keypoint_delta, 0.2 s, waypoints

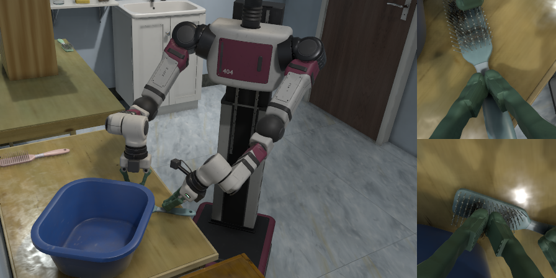R -173 800 1052, -1 98 -18, 100 0 -2, 0. L -71 824 1029, -64 76 12, 19 1 98, 0. Camera 850, 3 50 87, 100 -6 0

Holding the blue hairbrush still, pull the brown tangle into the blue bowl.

R498466495500499499500499500 L499502500503502504501502495
